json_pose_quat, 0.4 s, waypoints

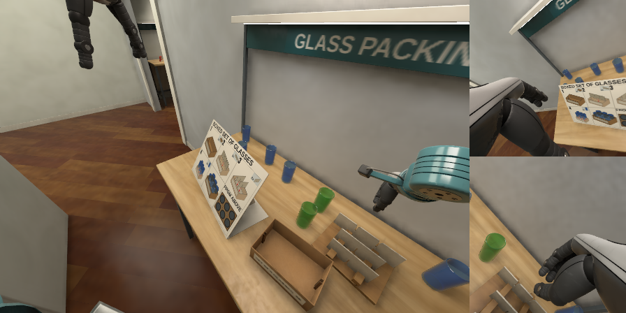R 483 -267 245, 0 0 -100, 88 -48 -1, 12, tips 15 34 124, 21 60 125, 4 61 125. L 397 329 573, 0 0 -100, -100 0 0, 96, tips 15 12 123, 21 -106 124, 4 -106 125. Base. Camera 122 24 618, 75 22 -62, 28 -96 0
{"right": {"position": [0.483, -0.267, 0.245], "rotation": [0.002, -0.861, -0.509, 0.002], "gripper": 0.012, "thumb": [0.015, 0.034, 0.124], "index": [0.021, 0.060, 0.125], "middle": [0.004, 0.061, 0.125]}, "left": {"position": [0.397, 0.329, 0.573], "rotation": [0.001, 0.707, -0.707, 0.000], "gripper": 0.096, "thumb": [0.015, 0.012, 0.123], "index": [0.021, -0.106, 0.124], "middle": [0.004, -0.106, 0.125]}, "base": [0.000, 0.000, 0.000]}

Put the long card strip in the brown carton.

{"right": {"position": [0.506, -0.329, 0.106], "rotation": [-0.001, -0.894, -0.449, -0.001], "gripper": 0.014, "thumb": [0.015, 0.032, 0.124], "index": [0.021, 0.061, 0.125], "middle": [0.004, 0.062, 0.126]}}
